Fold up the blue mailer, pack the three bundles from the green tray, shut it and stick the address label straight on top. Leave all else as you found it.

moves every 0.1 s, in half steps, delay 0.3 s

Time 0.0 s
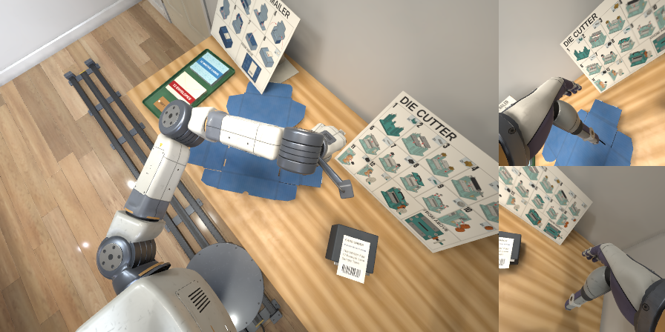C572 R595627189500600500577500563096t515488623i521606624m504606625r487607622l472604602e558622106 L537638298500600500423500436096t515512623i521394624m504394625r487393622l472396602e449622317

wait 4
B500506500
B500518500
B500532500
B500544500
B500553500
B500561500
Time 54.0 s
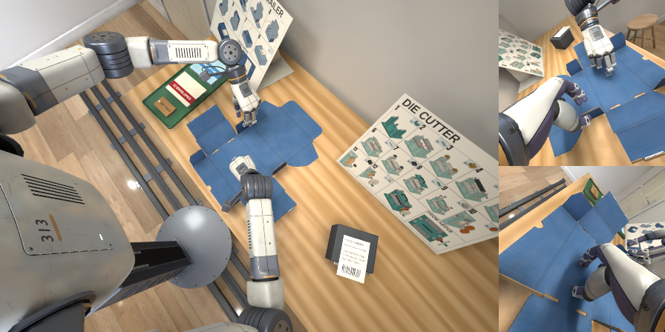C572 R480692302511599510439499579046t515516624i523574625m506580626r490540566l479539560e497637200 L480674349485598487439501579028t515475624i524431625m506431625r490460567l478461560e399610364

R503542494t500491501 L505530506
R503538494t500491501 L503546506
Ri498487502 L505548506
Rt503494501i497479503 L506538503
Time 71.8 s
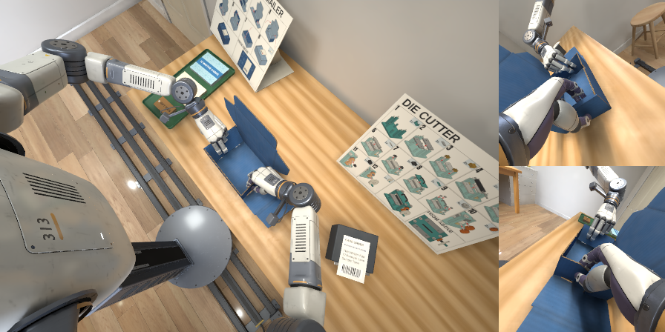C572 R489687290462593502438473574000t518543622i527553626m506555626r490543556l478542550e512621199 L456685329509599489439514578032t515473623i524426625m506426625r490459563l478461556e364615366

Lt500498499i500505499m500504499
Lt500497500i500505499m500504499
hold
Lt500499500
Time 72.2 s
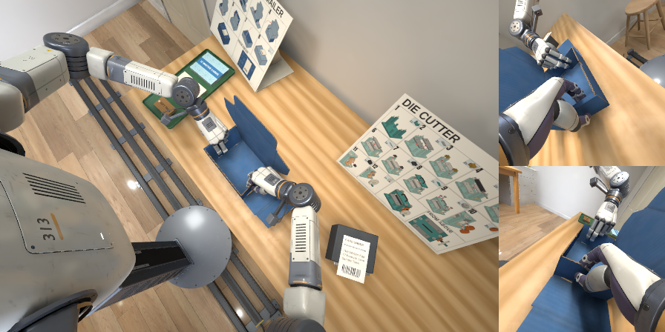C572 R489687290462593502438473574000t518543622i527553626m506555626r490543556l478542550e512621200 L455686329502600499438501579028t515471623i523428626m506428625r490459562l478461556e367612368

Lt500499500i499505500m500504500
Li499505499
Lt500499500m500504499
Lt500498500i500505499m500504499
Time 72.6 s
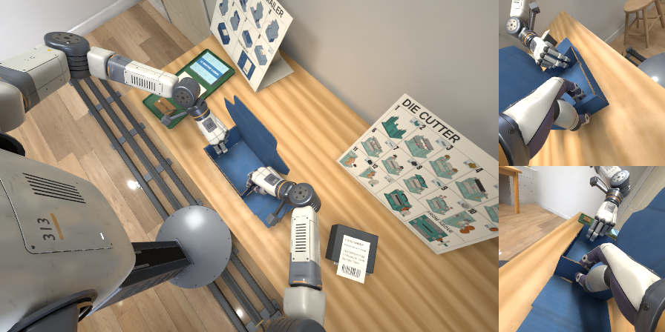C572 R489687290462593502438473574000t518543622i527553626m506555626r490543556l478542550e512621200 L455686329501600500438500579024t516468623i524429625m507429625r491459562l478461556e368612368

hold
hold
Lt500498499i500505499m499504499
Lt500496499i499506499m499504499
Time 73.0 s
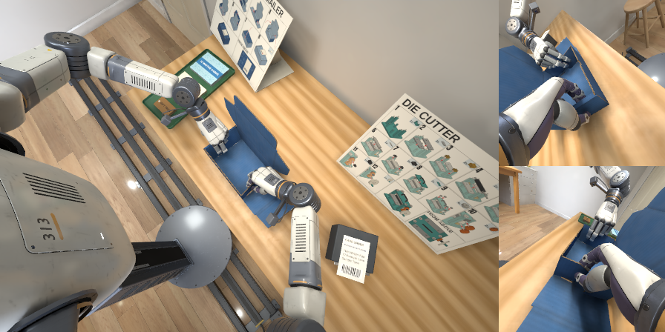C572 R489687290462593502438473574000t518543622i527553626m506555626r490543556l478542550e512621200 L455686329501600500438500579021t516468623i523431625m507431625r490459562l478461556e368612368

Lt500495499m500505499r499500500
L501502506t500494499i499506499
Lt500493498i500506499m500505499
Lt501491497i500507498m500505498
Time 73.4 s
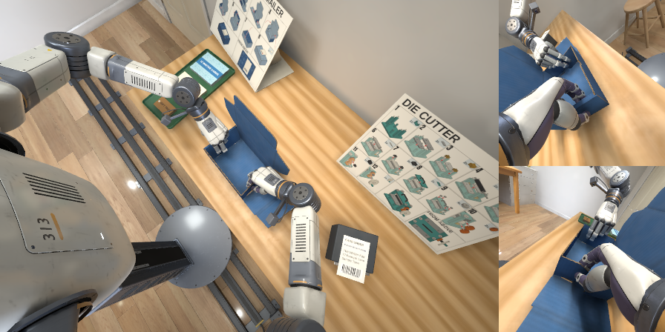C572 R489687290462593502438473574000t518543622i527553626m506555626r490543556l478542550e512621200 L455686329501600501438500579019t516467623i524433625m506432625r490459562l478461556e368612368

Lt501490497i499507498m499506498
Lt501490497i499507498r500500499
Lt501489497m500505499l501499499
L502502502t501487496i499506499m500505499
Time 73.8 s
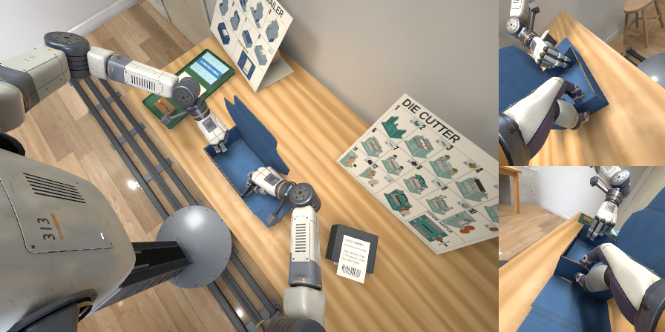C572 R489687290462593502438473574000t518543622i527553626m506555626r490543556l478542550e512621200 L455686330500600501438500579014t516465623i524435625m506435625r490459562l478461556e368612368

Lt501486495i499507498m500505498
Lt501485494i499507498m500506498
Lt501484494i499508498m500506498
Lt502483493r500500499
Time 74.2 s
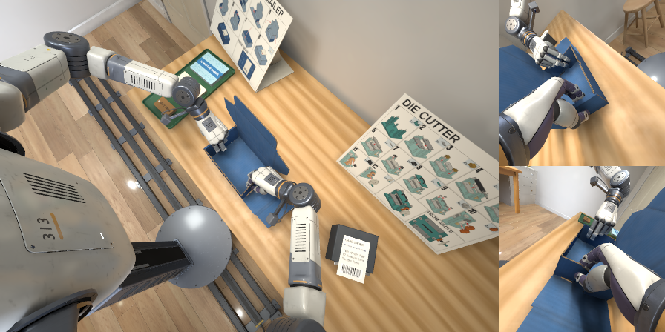C572 R489687290462593502438473574000t518543622i527553626m506555626r490543556l478542550e512621200 L455686330500600501438499579009t516463623i523438624m506438624r490459561l479460556e368612368

Lt502481492m500505498l500500499
Lt502479491i499507498m499505498
Lt502478491m499506498
Lt502478490i499508497
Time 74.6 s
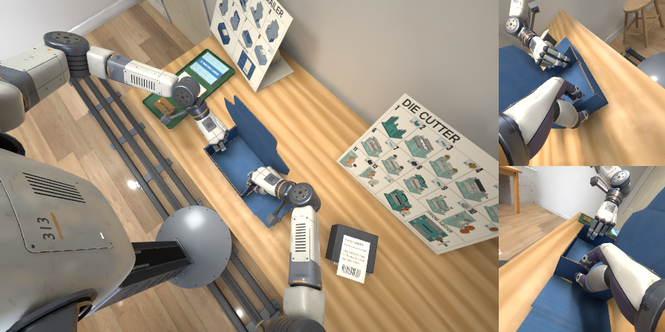C572 R489687290462593502438473574000t518543622i527553626m506555626r490543556l478542550e512621200 L455686330500600501438499579005t515462623i523442624m506442623r490458561l479460555e368612368

Lt503476489i499510496m500508497r500500499
Lt503475489
Lt503474488i499511496m500509496
Lt503473487i498511496l500500499
Lt503472487i498512496m499510496
Lt503471485i498512495r500500499
hold
L506504499i497514494m500511494
L506512499t504470484m500512494r500499499l501499499
L506520499t503473486i498512495m499510495r500499498l501499498
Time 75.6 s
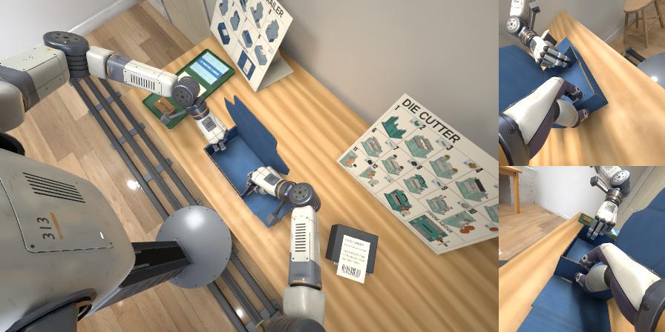C572 R489687290462593502438473574000t518543622i527553626m506555626r490543556l478542550e512621200 L455686330500600500438500578003t515461623i524442625m506442624r490458559l478460554e367612368

L504528500t502476489i499510496m499507497r500499498
L504536500t502479491m499508496
L504544500t502481492i498508497m500507497r500500499l500499499
L502550500t502482493i499507498m499505498r500500499
L500548502t501482493i499505498
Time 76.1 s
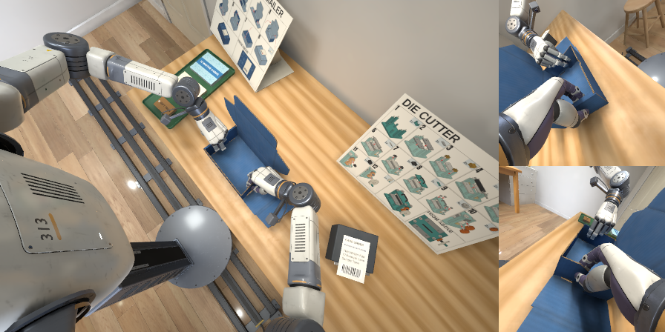C572 R489687290462593502438473574000t518543622i526553626m506555626r490543556l478542551e512621200 L455686330501600500438500578003t516461623i523443624m506443623r490457557l479459552e368612368

Lt501481494i499504499m500502500
Lt501481494i499503499
Lt501481494
Li500502499
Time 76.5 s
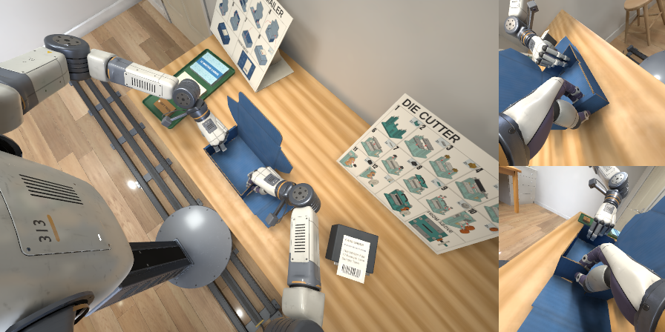C572 R489687290462593503438473574000t518543622i526553626m506555626r490543556l478542551e512621200 L456687330503600502438500579004t516465624i523446623m505446622r490457554l478458551e368613367

L496534504t500481494
L496524504t500482494r500500502
L496514504t500492498i500501500m500501500r500500501
L498504504t500501500i500501500m500500499r500500499
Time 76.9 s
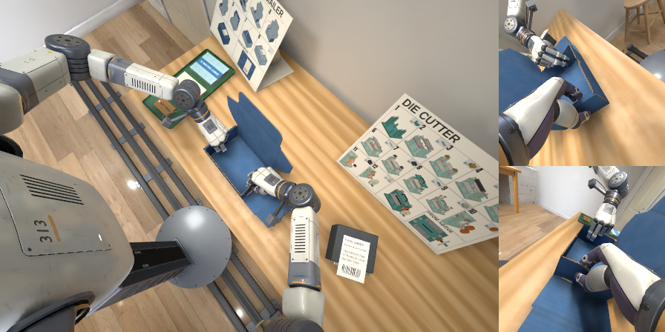C572 R489687290462593503438473574000t518543622i526553626m506555626r490543556l478542551e512621200 L456687330503600503439500579005t517466624i522446623m506446622r490457553l478458551e368613367

L498502504t500503500i500499500m500499500r500500499
hold
hold
hold
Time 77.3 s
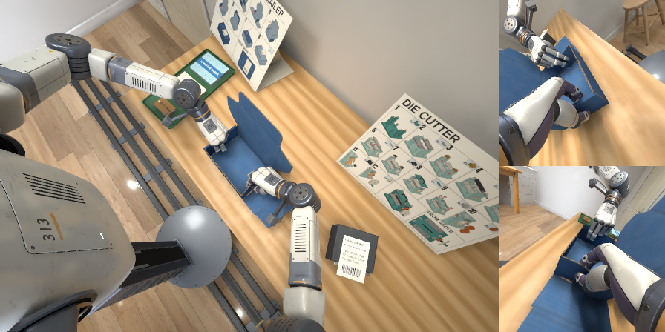C572 R489687290462592502438473574000t518543622i526553626m506555626r490543556l478542551e512621199 L456687330501600502439499579006t516466624i523445624m506445623r490457554l478458551e368613367

L500508504
L500516504i499501499m500501499
L500524504
L499530506i499501499r500500501
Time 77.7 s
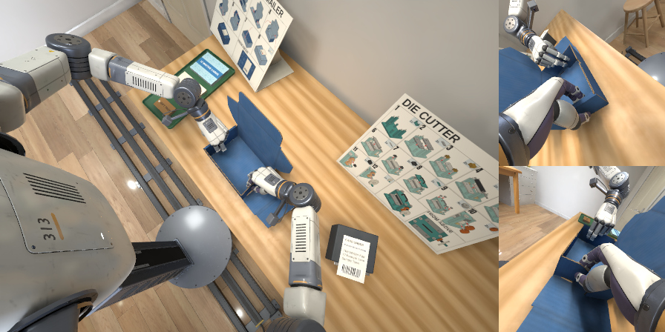C572 R489687290462592502438473574000t518543622i526553626m506555626r490543556l478542551e512621199 L456687330500600501438500579010t516468624i523443624m506444623r490457553l478458551e368613367

L497532506
Lt501498500i500501500
Lr499500502
hold
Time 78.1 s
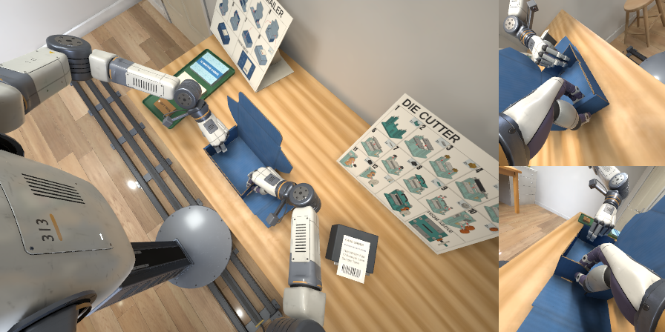C572 R489687290462593502438473574000t518543622i526553626m506555626r490543556l478542551e512621200 L456688329502600501438500579010t516470624i522444623m506444622r491457551l478458551e368613367

Lt500496499r499500504
Lt498497499i502493502m500500503r500502516l501503509
L493530509
L493534509t499498500m500501502r500502514
Lt499498500i500498501m500504501
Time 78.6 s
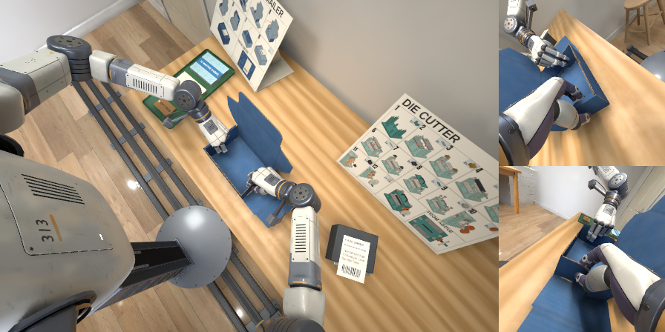C572 R489687290462592503438473574000t518543622i526553626m506555626r490543556l478542551e512621200 L456688329502600502438500579011t517470625i522445623m506444622r490458551l478458551e368614367

Lm500505500
Lt500492498i499502500m500503499
Lt501482495i499507498m499506496r500500508l500500498
Lt502473490i498511496m499510493r500500505l501500497
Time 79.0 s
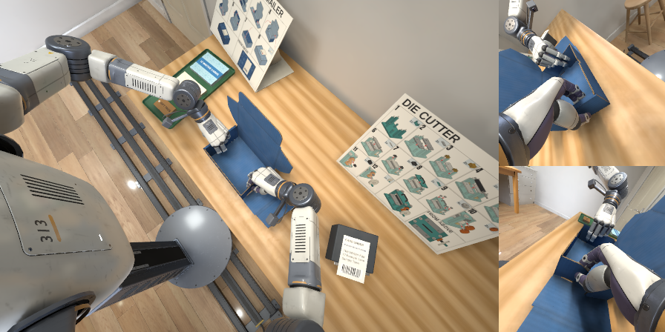C572 R489687290462593503439473574000t518543622i526553626m506555626r490543556l478542551e512621200 L456688329503600502438500579014t516470625i524438625m507444626r490459556l479461559e368614367

Lt502473489i499510496m499511493r499499503
Lt502472489i499507497m499512493r499499502l501499497
Lm498511494
Lr500500502l500500498
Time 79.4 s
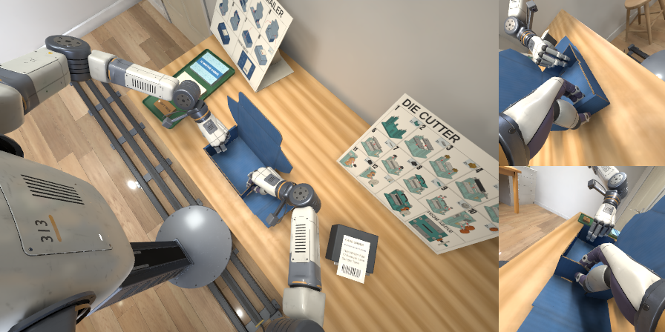C572 R489687290462593503439473574000t518543622i526553626m506555626r490543556l478542551e512621200 L456688329504600503438500579009t516469625i523444624m506446625r490458555l478461558e368614367

Ll500500498
Lr500500501l500500498
Lt504463483i499509496m500516492l500499498
Lt504461481i498511496m500517491l501499498
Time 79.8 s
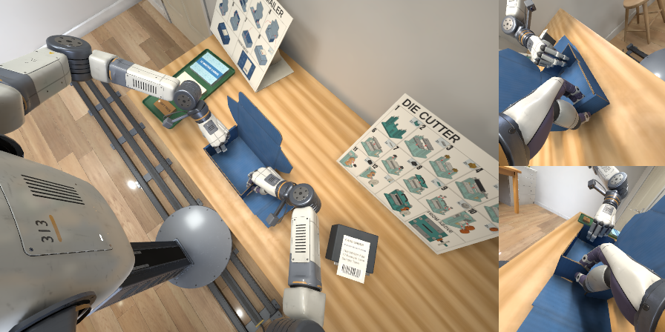C572 R489687290462593503439473574000t518543622i526553626m506555626r490543556l478542551e512621200 L456688329502600503439499579007t516468624i522446623m505446624r490457554l479460555e369614367

hold
L493534509i498510496l500499498
Lt505460480
hold
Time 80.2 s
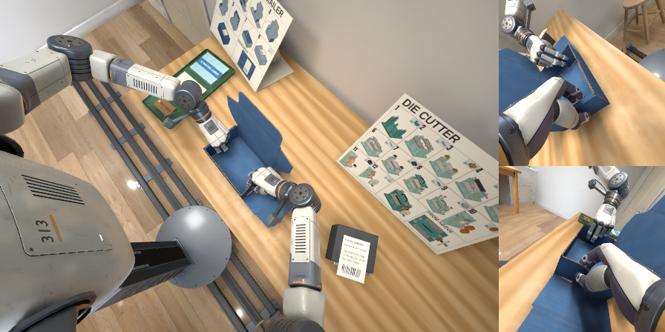C572 R489687290462592503439473574000t518543622i526553626m506555626r490543556l478542551e512621200 L456688329502600503439499579006t515468624i522447623m504448624r490457554l478459553e369614367

hold
Lt506456476i498512494m500517489
Lt507452471i498514492m500520487
Lt507451470i498515492m500520486
hold
Li499513493
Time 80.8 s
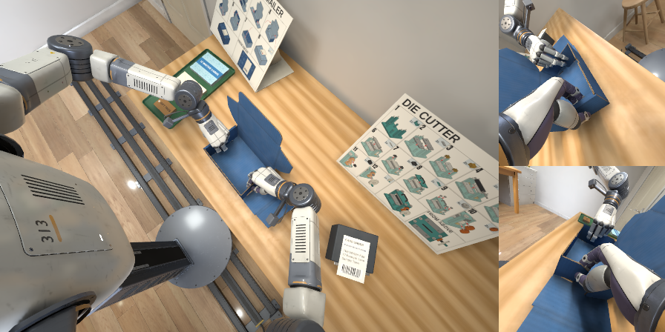C572 R489687290462593503439473574000t518543622i526553626m506555626r490543556l478542551e512621200 L456688329501600504439498580005t515468624i521448623m505449624r490457554l478459551e369614367

hold
hold
L493530507
L493528507
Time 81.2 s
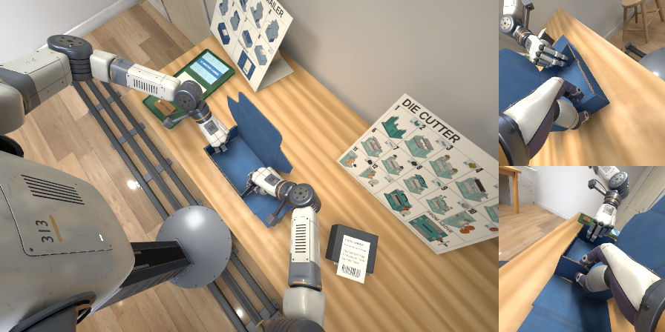C572 R489687290462593503439473574000t518543622i526553626m506555626r490543556l478542551e512621200 L457688329502600504439498580002t516468624i524450622m505450623r490456554l478459551e369614367

hold
L495526507
hold
hold
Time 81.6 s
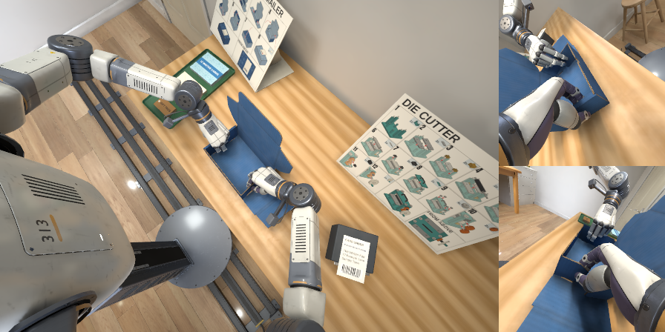C572 R489687290462592503438473574000t518543622i526553626m506555626r490543556l478542551e512621200 L456688329501600504440497580003t516468624i522450622m505450623r490456554l478459551e369613367

L495524507
L495520507
Le496500500
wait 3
L495524507t506456476i499510495m499516490l500499499
L495526507t504463482i499506497m499512492
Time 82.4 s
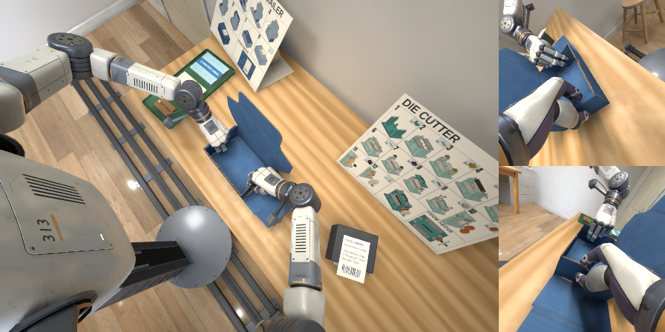C572 R489687290462592502438473574000t518543622i526553626m506555626r490543556l478542551e512621200 L456688329501600504440498580003t516467624i522450622m505450623r490456554l478459551e370613368

Lt503470488i500502499m500509495
Lt502478492i499499500m499505497
L493532507t501482494i500497501m498503498
L493538507t501484495i500496501m498502498
L493542507t500486496i501496501m499502499
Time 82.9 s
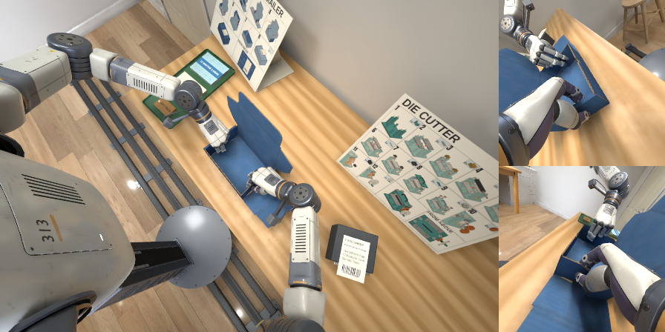C572 R489687290462592503438473574000t518543622i526553626m506555626r490543556l478542551e512621200 L456688329502600504439498580004t516468624i522449622m508450624r490456554l478458550e369613368

L493544507t500487496i501497501m500502499
L493544509t500487497i501498501m500501500
L491544509t500487497
Lt500487497
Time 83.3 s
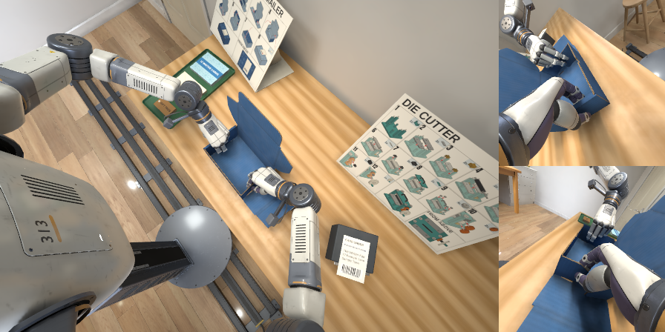C572 R489687290462593503439473574000t518543622i526553626m506555626r490543556l478542551e512621200 L457688329502600504439498579008t516470625i523444623m506449624r490457553l478458550e370613367

Lt500487497i500499500l501500501
hold
Lt500487497r500500504l501501501
Lm500499500
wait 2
Rt501526487i492480492m499482490 L489534509t501480494i499503499m500503498r500500505l501500502
Rt501525487m499483490 L489528509t502470489i499508497m499508496
Rt501524488i492481492 L489522509t503465485i498511496m499510494l500500501
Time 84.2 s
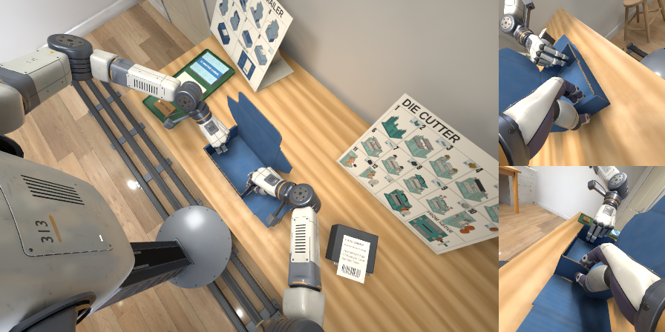C572 R489687290462593503439473574000t518543622i527554626m506554626r490543556l478542551e512621200 L457688329503600504439498579011t516472625i523442624m506449624r490457552l478459551e370613367

Rm499484491 Lt503466486i499508497r499500503l500500499
Lm500510494
L493524507492498505500
Lr500500502
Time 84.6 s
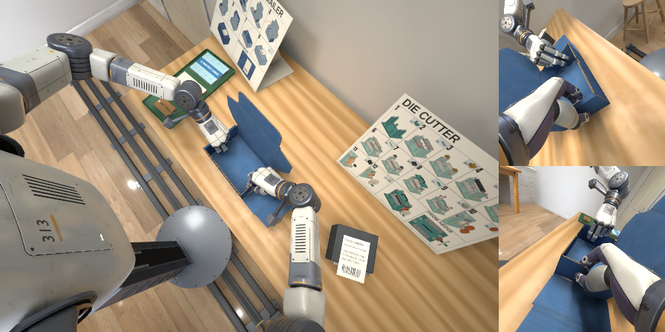C572 R489687290462593502438473574000t518543622i529554627m506554626r490543556l478542551e512621200 L456688330502600504439498579004t515469625i522449622m505450623r490457554l478459552e369613367

hold
R502502504 L502504504500500500500
hold
L504504504
Ri490483493 Li499506497m501512493
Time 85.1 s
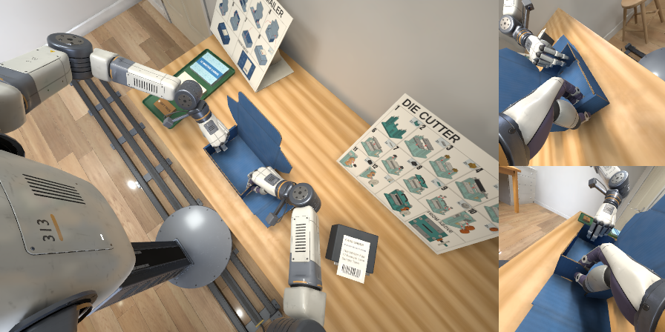C572 R489687290463593502439473574000t519543622i530553626m507554626r490543556l478542551e512621200 L456688330502600504440498580004t515469625i522449622m504450623r490457554l478459551e369613367

hold
hold
R497520494502500502500 L490510499490496503500
R495528490t501519492i494486495m499488494 L484516497484492505500
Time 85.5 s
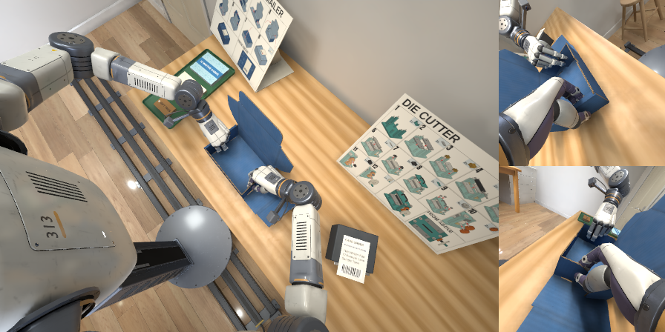C572 R489687291463593501438474574000t518542622i529553626m507554626r490543556l478542551e513621200 L457688330502600506440497580004t516467625i522448622m504449624r490456555l478459551e369613368

R495522490t500506498i498495499m499496498 L482516498
R493512495500500500500t500498500i500501500m500501500 Li499504498m503510494
R494506497503500494500t500496500i500502499m500504500
R496502496507498485500t500500499i500499499m500501500
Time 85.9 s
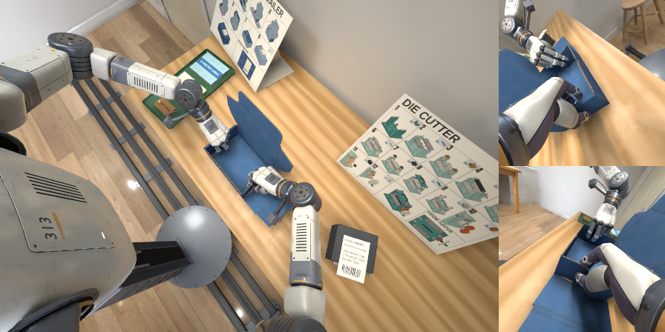C572 R489687290462593503438473574000t518543622i527555627m507554626r490543556l478542551e512621199 L456688329501600501439500579004t514469625i522449621m502450623r490456554l478459551e368613367

R499498494510498481500t500500499i501504500m500503500 Lm503509495
R500496496510496479500t500496500i501508499m500507500r500500501l500500501 L492518503492496503500i499504499
R502496496510498479500t499484501i500521498m500514500r500498504l500498503 L492518503
R502494500510498479500t498489502i498512497m500505500r500499503l501497505 Lm502510494
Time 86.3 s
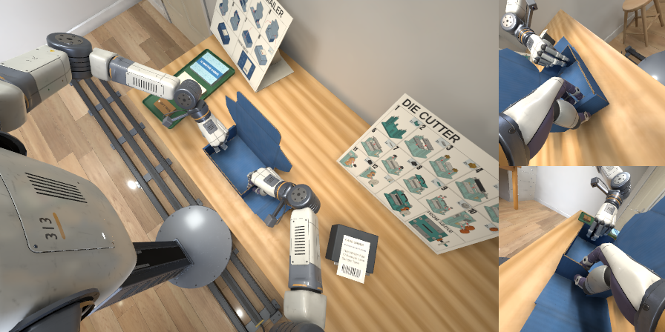C572 R489687290467594504437475573003t517538623i526555627m507557626r490543556l478542551e512621197 L456688329501600501439499579004t515469625i522449621m502450623r490457554l478459551e368613367

R504494500510498481500t498486502i497513498m499510500r500498506l500499503e509482483
R504496500510496481500t499495501i498503500m499505500r500500504l501498503
R508496501510496479500t499495500i499504500m500508499r500500504l501499503 Lm498511494
R512496505510498475500t500496500m500505500r500500502
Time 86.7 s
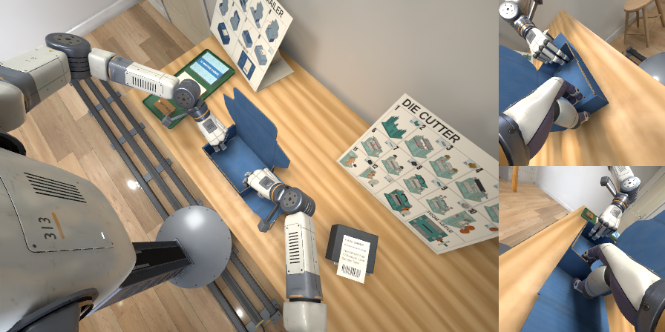C572 R490686289481598510432479571026t516527623i526569625m507567626r490542559l478540553e513618193 L455688330501600500438501578003t515468625i522449622m504449623r490457553l478459551e367613367

R521500508511498471500m500503500r500500502 L494516499
R529504513513496469500t500498500m500502500r500500502l500500502
R532506517515496467500r500500502 Lt505468486m497512493
R530506517513496469500r500499501
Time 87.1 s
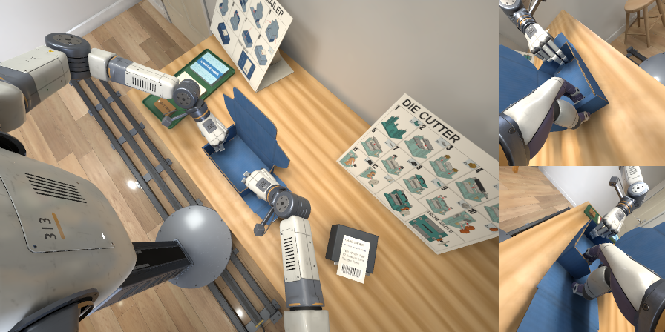C572 R491685289495598517428485568038t515521624i524574625m506573625r490541563l479539557e515615190 L455688330501600500438501578003t515468625i522449622m508450623r490457553l478459551e367613367

R519504510508496479500r500499501
hold
Lt506467486m497513492
Rr500500501
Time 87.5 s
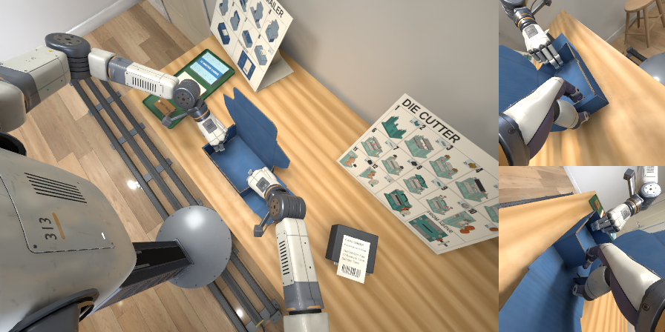C572 R498685292517595527424495565041t515519624i524574625m506575625r490541565l479539559e515614189 L455688330501600500438501578003t515468625i522449622m508450623r490457553l478459551e367613367

hold
Lt507468486m499511493
Rr499500501
R500502502
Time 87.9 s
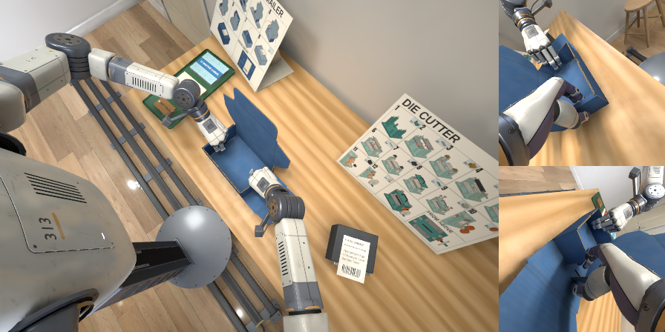C572 R499685293520594528423497564041t515519624i524574625m506575625r490540566l479539559e515614189 L455688330501600500438501578003t515468625i522449622m506450623r490457553l478459551e367613367

R498502502
Rr500500501
hold
hold
R503502510498516500500t500501500 L494516499499498508500
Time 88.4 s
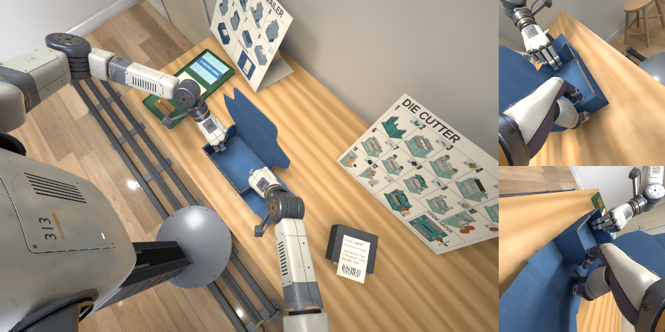C572 R499685293520594528423497564041t515519624i524574625m506575625r489540566l479539559e515614189 L455688330501600500438501578003t515468625i522449622m506450623r490457553l478459551e367613367

R503502516498530498500i499501500 L496516498503496512500
R502502522498538498500t500505499i499499500m500497499r500500499 L496516500507496513500
R502500522500538498500t500512498i499495500m500494499r500500497l500501498 L496516500507496511500
R500498520500530498500t499500500i500498500m500498500r500500499l500501500 L494516501505496510500
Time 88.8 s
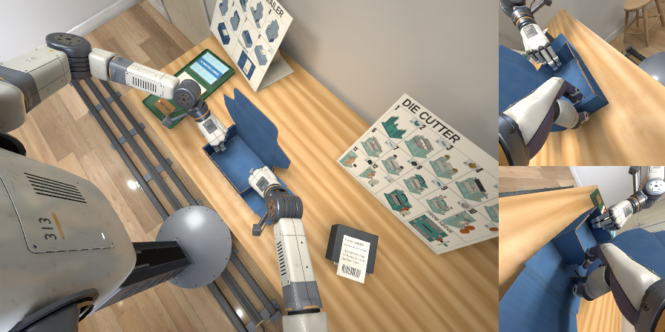C572 R499686293522594526428498569041t515519624i524574625m506575625r490540566l479539559e515614189 L455688330499600502438498578003t515468625i522449622m506449623r490457553l478459551e368613367

R495498516500516498500t500506500i500497500m500497500r500500499l500500499
R485498513498494498500t500496501i501501500m500501500r500500501l501500502
R477498510500474500500t501507499i500497500m500496499r500501500l501500500
R473498510500462500500t500496501i500500501m500500501r500500501l500500501
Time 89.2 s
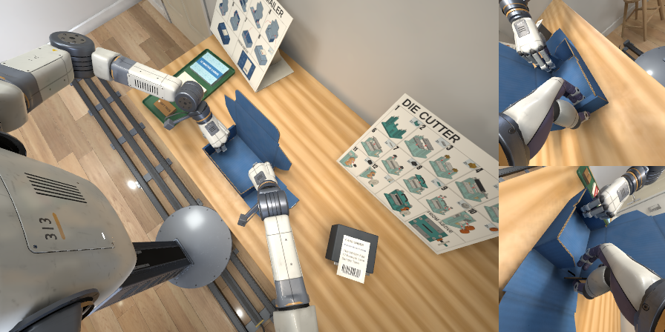C572 R499685297528594520445499583031t515525623i523572625m506571625r490540565l478539558e512619190 L455688330494600507436491577003t515467624i522449622m506449623r490457553l478459551e371612368

R473500514500460500500 Lt508469486m499513493
R474500522500460500500m500502501
R476502526498464500500t500498500
R486502519498476500500e509492531
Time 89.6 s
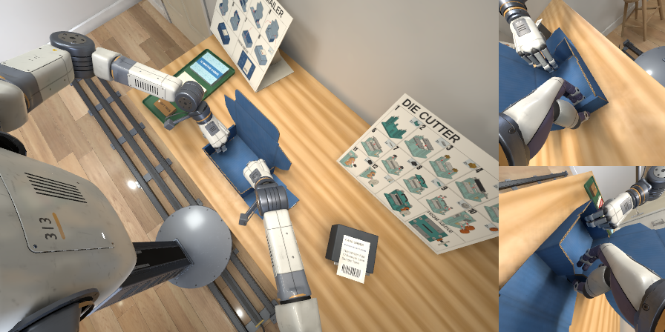C572 R495685299525594525431499572030t515526624i523571625m506570625r490540566l479539559e514618193 L455688330494600507436491577003t515467624i522449622m506449623r490457553l478459551e371612368

R495502509500492500500t500501500i500499500e505494512 Lm498514492
R505502493500514500500
R513502485500528500500t500502500i500498500m500499500
R516502480500536500500t500501500i500499500 Lt508469487m499513493
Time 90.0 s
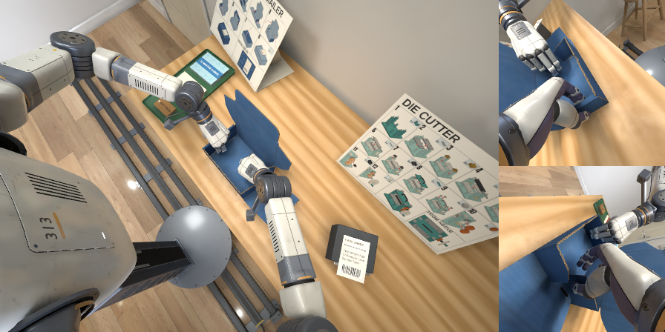C572 R490685303520594529418500557035t515522624i523571626m506571625r490540566l478539559e516616201 L455688330494600507436491577003t516467624i522449622m507449623r490457554l478459551e371612368

R518504482498536500500
R516504482498536500500
R517504484498534500500 Lm501511495
R511504489500524500500
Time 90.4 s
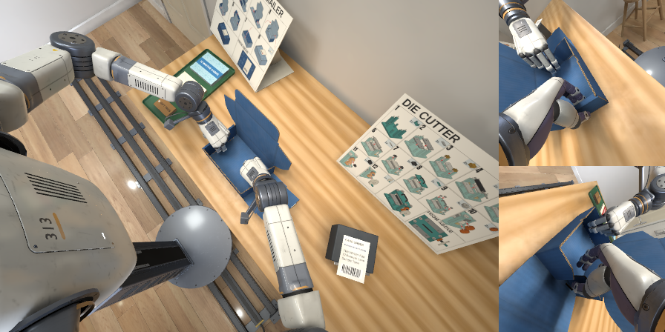C572 R494685299525594524432500573032t515523625i523570626m506570625r490540566l478539559e515617195 L455688330494600507436491577003t515467624i522449622m505449623r490457554l478459551e371612368

R506502495 Lm500512494
Li500504498m496516490
hold
Lm502509495
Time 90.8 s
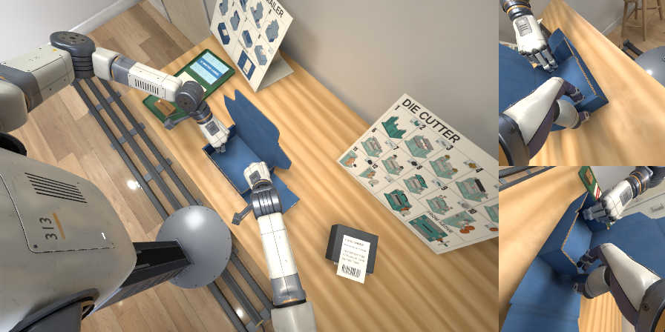C572 R496686297529594519445500584032t515523625i523570626m506570625r490540566l478539559e512620191 L455688330494600507436491577003t516467625i522449622m509449624r490457554l478459551e371612368

R502500500500494500500t500504499i500497499m500498499l501500500 Lm500511494
R508496497500484500500t501515497i499492498m500493498r500501498l501500498 Lm499513493
R510496495500482500500t500505500i500494500m500495500r500501500l501500500 Lm498514492
R508498499500488502500t500502501
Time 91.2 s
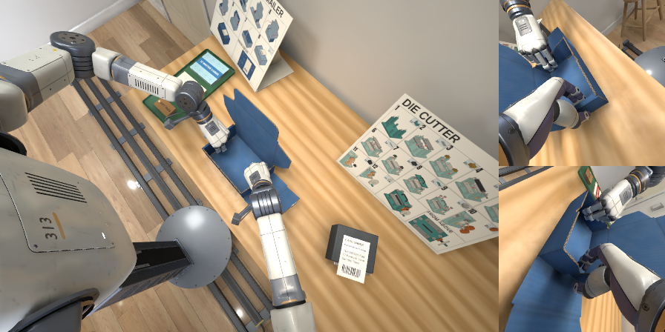C572 R496686296529594519445500584032t515523625i523570626m506570625r490540566l478539559e512620191 L455688330494600507436490577003t516467625i523448622m507449623r490457554l478459551e371612368

R502502500500496502500t499499501i501498501m500497501r500500501l500500501 Li499504498m499513493
Rt500502500i500495500m500496500
Rt500504500i500494500m500495500
Rt500504500i500494500m500495500 Lm497515491
